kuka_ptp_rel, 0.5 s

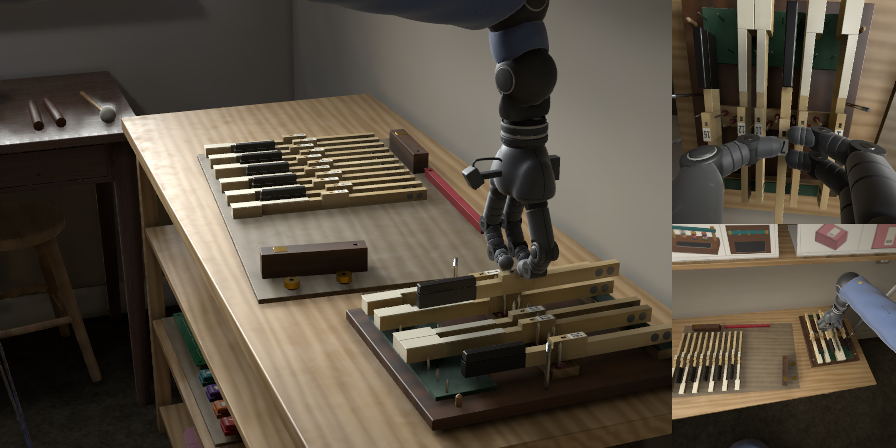R joints 110 53 -129 69 -73 17 15, 849 -680 101, 1 -4 -100, 1 100 -4, 5, tips 0 -15 159, 15 13 160, -15 13 160. Torso joints 678. Base. Camera 173 -1884 714, 30 88 -37, 94 -33 -1

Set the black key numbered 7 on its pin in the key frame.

PTP_REL {A1 -0.73, A2 -1.13, A3 0.15, A4 -1.97, A5 0.09, A6 0.72, A7 -0.65}
GRIP(0.0)
